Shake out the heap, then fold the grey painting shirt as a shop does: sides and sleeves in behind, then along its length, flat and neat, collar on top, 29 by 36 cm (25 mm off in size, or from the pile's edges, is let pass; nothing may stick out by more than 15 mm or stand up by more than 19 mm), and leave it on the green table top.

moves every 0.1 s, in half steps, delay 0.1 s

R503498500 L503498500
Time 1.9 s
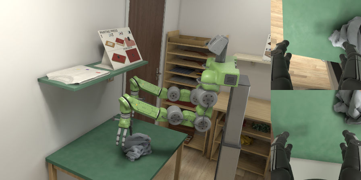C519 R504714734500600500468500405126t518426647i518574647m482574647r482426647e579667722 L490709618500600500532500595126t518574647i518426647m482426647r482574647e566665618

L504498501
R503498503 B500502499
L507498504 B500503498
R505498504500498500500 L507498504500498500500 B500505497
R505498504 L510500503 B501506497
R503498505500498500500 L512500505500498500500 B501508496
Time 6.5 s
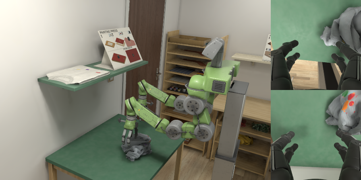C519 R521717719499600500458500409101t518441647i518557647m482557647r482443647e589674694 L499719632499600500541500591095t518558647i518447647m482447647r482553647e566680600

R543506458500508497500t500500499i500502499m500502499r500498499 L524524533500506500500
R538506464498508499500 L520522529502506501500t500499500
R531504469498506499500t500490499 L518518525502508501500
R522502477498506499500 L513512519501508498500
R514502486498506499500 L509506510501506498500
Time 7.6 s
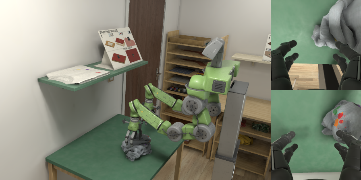C519 R532718708500600500450500413100t518442646i518558646m482558646r482442646e602679687 L505726641500600500549500587095t518556646i518445647m482445647r482555647e568685601

R503498497
hold
R504498498
hold
R503498500
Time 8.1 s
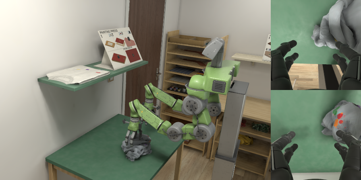C519 R532718708500600500450500413100t518442646i518558646m482558646r482442646e602679687 L505726641500600500549500587095t518556646i518445647m482445647r482555647e568685601

hold
R497502500t500506500i500494500m500494500r500506500 L501502498t500495500i500505500m500505500r500495500
R494508501t500512500i500488500m500488500r500512500 L502508501
R486516501t500512500i500487500m500487500r500513500 L503518503i500505500m500505500r500495500e503500500
R477524502i500488500m500488500r500512500e489506504 L503528503t500498500i500505500m500505500r500495500e504502498
R471534504t500504500i500495500m500495500r500505500e490498502 L503538503t500498500i500505500m500505500r500495500e504510498
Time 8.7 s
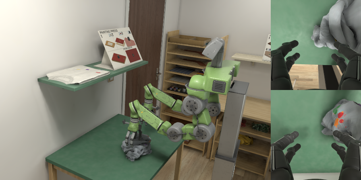C519 R529721708500600500450500413077t518454646i518546646m482546646r482454646e600680687 L505729641500600500549500587085t518551646i518450646m482450646r482550646e569685601

R466542503t500503500i500495500m500495500r500505500 L502542504t500498500
R463544503t500506500i500495500m500495500r500505500 L503544505t500497500
R465548502t500499500i500493500m500493500r500507500 L502542504t500496500
R470546501t500512499i500476496m500476496r500524496 L503538503t500494500i500511500m500511500r500489500
R480544499t500501500i500498500m500498500r500502500 L505534504t500499500i500501500m500501500r500499500
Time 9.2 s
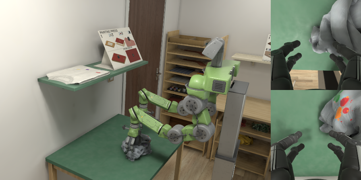C519 R521731709501600499450500413064t518459646i518539646m482539646r482461646e594682688 L505739643500600500549500587077t518547646i518454646m482454646r482546646e570689601

R487542497t500502501i500505501m500505501r500495501 L506534502
R492540494t500498501 L504536501t500501500
R495540491 L503536503
R496544489 L503536503
R496546489 L504534501i500499500m500499500r500501500
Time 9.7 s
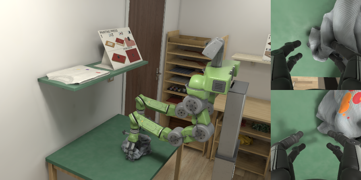C519 R517743708500600499450500413059t518462647i518537647m482537647r482463647e591687688 L506749643500600500549500587074t518546646i518455646m482455646r482545646e570693601

R496544489 L504528501
R496538489 L503522503
R498534490 L504514501
R498528493 L503508500
R499520494
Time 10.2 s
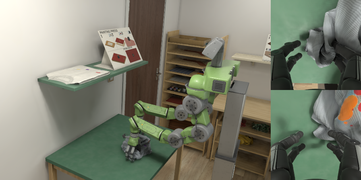C519 R515755705500600500450500413060t518462647i518537647m482537647r482463647e590691687 L507756644500600501549500587074t518545646i518455646m482455646r482545646e571695601

R501510496i500501500 Lr500501500
R501504498 L503502500
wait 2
Lt500501501
hold
Lr500502501
Ri500502500
hold
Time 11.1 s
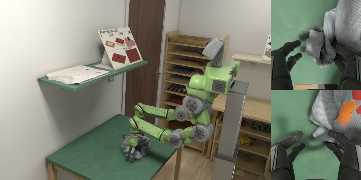C519 R515757704500600499450499413061t518462647i518538647m482537647r482463647e590692687 L506756644500600501549499587075t518546647i518455646m482455646r482545647e571695601

hold
Ri500501500 Lr500501500
Ri500501500 Lt500500499
Ri500501500
Ri500501500
Ri500501500 Lr500502499
Ri500501499
Lt500499500
hold
Lt500500501
Lt500500501
Ri500500501 Lr500501501
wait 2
R503502497 L501504498
R502506494 L501508498
R503510490 L503510500
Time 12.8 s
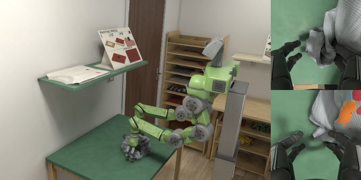C519 R515758704500600499450499413060t518462647i518538647m482537647r482463647e590692687 L506757644500600501549499587075t518545647i518455646m482455646r482545647e571695601

R502510488 L503514500
R502510488 L504514498
R501508493 L504514498r500502500
R501508496
hold
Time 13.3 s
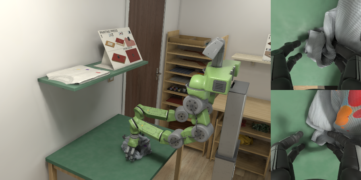C519 R515759702499600499450499413057t518462647i518535646m482537647r482463647e591693686 L506757644500600502549498587074t518545647i518455646m482455646r482545646e570696601

Ri500504501 L503512497496500502500
Ri500505501 Lr500503501
hold
Ri500506502
hold
Rt500504500i500498501m500496500r500504500 Lt500496500i500504500m500504500r500496501
Rt500506500i500496501m500495500r500505500 Lt500495500i500505500m500505500r500494501
Ri500495500m500495500r500505500 Li500505500m500505500
Rt500506500i500495500m500495500r500505500 Lt500495500i500505500m500505500r500495500
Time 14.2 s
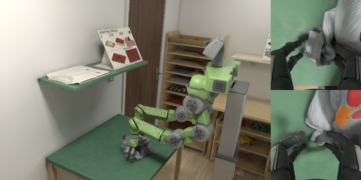C519 R515759702499600499450498413051t518466647i518534647m482534647r482466647e590693686 L506758645500600502549498587069t518543647i518458646m482458646r482543646e570696601

Rt500506500i500495500m500495500r500505500 Lt500495500i500505500m500505500r500495500
Rt500506499i500495500m500494499r500506499 Lt500495500i500505500m500505500r500494501
Rt500506499m500494499r500506499 Lt500495500i500505500m500505500
Rt500506500i500495500m500495500r500505500 Li500505500m500505500
Rm500496500r500504500 Lt500495500i500505500m500505500
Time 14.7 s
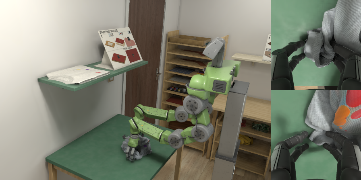C519 R515759701499600499450498413039t518476646i518531646m482525646r482474646e590693686 L506758645500600502549498587059t518541647i518466647m482466647r482542646e570696601

Rt500505500i500495500m500496500r500504500 Lt500495500i500505500m500505500
Rt500505500m500495500r500505500 Li500505500m500505500
Rt500505500i500500501 Lt500499500i500505500m500505500
Rt500505500m500496500r500504500 Li500505500m500505500r500499500
Rt500505500m500495500r500505500 Li500505500m500505500
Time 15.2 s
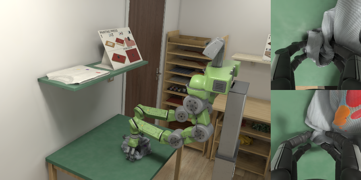C519 R515759701499600499450499413032t518484647i518531647m482520646r482480646e590693686 L506758645500600502549498587052t518541647i518473647m482473647r482542646e570696601

Rt500505500 Lt500499500i500505500m500505500
Rt500505500m500495500r500505500 Lt500499500i500505500m500505500r500499501
Rt500505500m500495500r500505500 Lt500499500i500505500m500505500r500499501
Rt500505500m500495500r500505500 Lt500499500i500505500m500505500
Rt500505500m500495500r500505500 Li500505500m500505500r500499501
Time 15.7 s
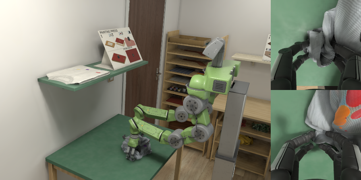C519 R515759701499600499450499413024t518491647i518531647m482513647r482487646e590693686 L506758645500600502549498587047t518542646i518479647m482479647r482543646e570696601

Rt500505500m500495500r500505500 Lt500499500i500505500m500505500
Rt500505500m500495500r500505500 Li500506500m500505500
Rt500505500m500495500r500505500 Li500506500m500505500
Rm500495500r500505500 Li500506500m500505500
Rm500495500r500505500 Li500506500m500506500
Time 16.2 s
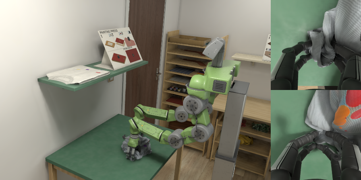C519 R515759701499600499450499413017t518498647i518531647m482507647r482493647e590693686 L506758644500600502549498587041t518543646i518486647m482486647r482543646e570696601

Rm500494500r500506500 Li500506500m500506500r500499501
Rt500508496i500487497m500487494r500513494 Li500507500m500506500
Rt500519488i500469489m500470481r500530481 Li500507499m500506499
Rt500527480i500455478m500458466r500542466 Li500507499m500506499
Rt500523482i500462479m500457464r500543464 Lt500499500i500507499m500506499
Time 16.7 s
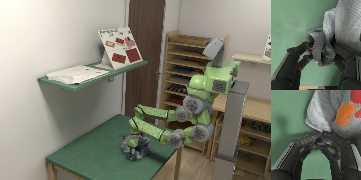C519 R515760702499600499450499413000t518506643i518522645m482505647r482495647e591693686 L506758644500600502549498587032t518543646i518494647m482494647r482543646e570696601

Rr500543465 Lm500505500
Rm500458465 Lt500490499i500511494m500511494r500486499
Lt500476496i500526482m500525483r500467493
Lt500464490i500536469m500536470r500452484
Lt500465489i500533472m500531474r500458483
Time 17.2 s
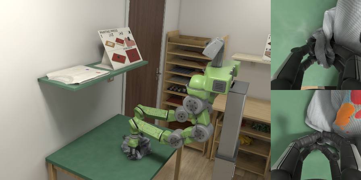C519 R515760702499600499450499413000t518507643i518522644m482504647r482496647e591693686 L506758645500600502549498587008t518534645i518510639m482509639r482529644e571696601

Lt500467489i500528477m500529477r500461484
hold
Lt500468489r500461483
Lm500529475r500460482
hold
Lt500468489i500527476
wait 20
R503496500 L502502494
R503488500 L502494494
R501476498 L502482494t500468489r500459482
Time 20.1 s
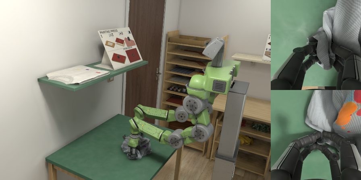C519 R515760702500600499450499413000t518507643i518522644m482504647r482495647e591693686 L506758645499600502550499587005t518532645i518511640m482510640r482529644e571696601

R501468498 L501468496
R501462498 L501458498
R503458500 L503454497
R506454502503500503500 L501452496500500503500
R510450506505500507500 L498448493505500507500t500468488
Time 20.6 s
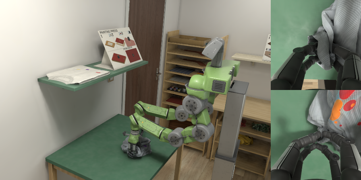C519 R515750702499600500450499413000t518507643i518522644m482504647r482495647e592690686 L506748644499600500549500587004t518531645i518511640m482510641r482529645e571692600

R519444511506500508500 L496442489505500509500r500459481e509494492
R527434515505500509500e527506499 L494434485505500509500
R533428517504500508500e527506502 L491430480504500508500
R536426522505500507500e528492500 L488430477504498508500e500488497
R539424525505500507500 L485428477505498509500
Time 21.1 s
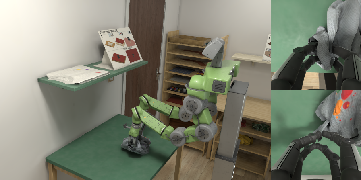C519 R520736705492600504450499413000t518507643i518522644m482504647r482495647e599691685 L505734641492600505550500587004t518531645i518511640m482510641r482528645e573690598

R541426526505500507500e517490501 L486432476505500509500e501474493
R539426525506500508500e507502504 L488432474504500508500e501470493
R538432524506500508500e505506504 L489438475505500507500e495482496
R535444521505500507500 L490446481506500508500e494496498
R530452517505500507500 L491456482505500509500e497498497
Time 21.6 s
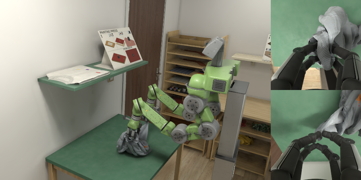C519 R531715712483598509450500413000t518507643i518522644m482504647r482495647e606690686 L500715634484598510549500587004t518531646i518511640m482510641r482528645e573685596

R524464512506500508500 L493466486504500508500
R515476507505500507500 L498480490504500508500
R509490502502500504500 L501490496
R504496501 L501496498
hold
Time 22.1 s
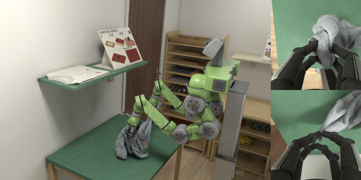C519 R535708715478597512450500413000t518507643i518522644m482504647r482495647e610689685 L499708632477597513550500587004t518531646i518511640m482510641r482528645e574685596

hold
hold
hold
L504498498
Re522466492 L504498498
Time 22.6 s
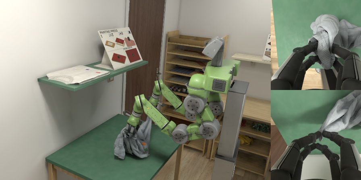C519 R535708715478597512450500413000t518507643i518522644m482504647r482495647e610689686 L499708632477597513550500587004t518531646i518511640m482510641r482528645e574685596

Re522466492 L504498498
Re522466492
Re522466492
Re522466492
hold
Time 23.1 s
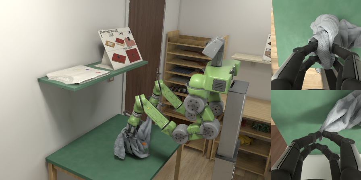C519 R535708715478597512450500413000t518507643i518522644m482504647r482495647e610689686 L499708632477597513550500587004t518531646i518511640m482510641r482528645e575685596

hold
hold
hold
hold
hold
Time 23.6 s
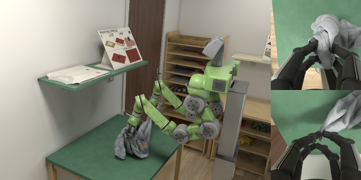C519 R535708715478597512450500413000t518507643i518522644m482504647r482495647e610689686 L499708632477597513550500587004t518531646i518511640m482510641r482528645e575685595

hold
hold
hold
R501492498 L503492500
R501480498e500482500 L503480500e500482500
R503464500e500468500 L503464500e500468500
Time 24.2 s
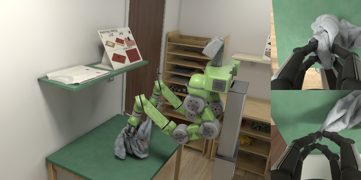C519 R534707715478597512450500413000t518507643i518522644m482504647r482495647e610688686 L499707632478597513550500587004t518531646i518511640m482510641r482528645e575683596

R503452500e497456500 L501450498502498501500e497456500
R503448500e497452500 L501446498e497452500
R503450500e500452500 L501450498e499452502
R503454500e500456500 L503454500e499454502
R501458498e500458500 L503456500e500456500
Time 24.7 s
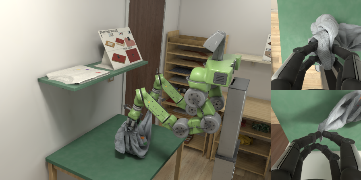C519 R535696715478597512450500413000t518507643i518522644m482504647r482495647e609678686 L499696632477596513549500587004t518531646i518511640m482510641r482528645e574673596

R501456498e500458500 L503454500e499456502
R503456500e500458500 L501456498e499456502
R503462500e500464500 L501464498e500462500
R503478500e503476500 L503480500e503476500
hold
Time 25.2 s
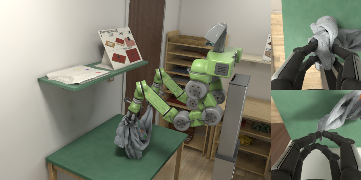C519 R535685715478597512450500413000t518507643i518522644m482504647r482495647e609667686 L499685632477596513549500587004t518531646i518511640m482510641r482528645e575662596

hold
L501496498
hold
hold
hold
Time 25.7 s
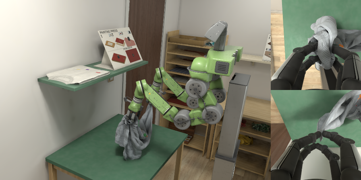C519 R534685715478597512450500413000t518507643i518522644m482504647r482495647e610665685 L499685632477596513549500587004t518531646i518511640m482510641r482528645e575661595

hold
hold
hold
hold
hold
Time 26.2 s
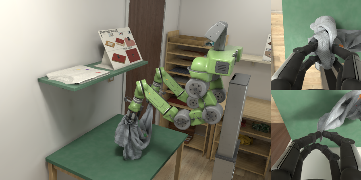C519 R535684715478597512450500413000t518507643i518522644m482504647r482495647e610665685 L499685632477596513549500587004t518531646i518511640m482510641r482528645e575661595

hold
hold
hold
hold
hold
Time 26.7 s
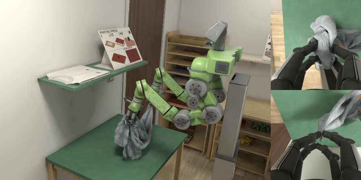C519 R535684715478597512450500413000t518507643i518522644m482504647r482495647e610665685 L499685632477596513549500587003t518531646i518511640m482510641r482528645e575661595

hold
hold
hold
hold
hold
hold
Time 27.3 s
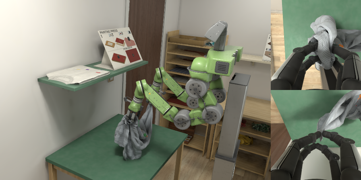C519 R535684715478597512450500413000t518507643i518522644m482504647r482495647e610665685 L499685632477596513549500587003t518531646i518511640m482510641r482528645e575661595

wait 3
R503498500502500501500 L503498500502500501500
R509492502505500509500 L501490496505500509500
R513482506510500516500e529516490 L501482490510500516500e509508495
R523468514512500520500 L500468484512500520500
R529454519512500520500 L497454479510500522500
R535442524512500520500 L492442475510500522500
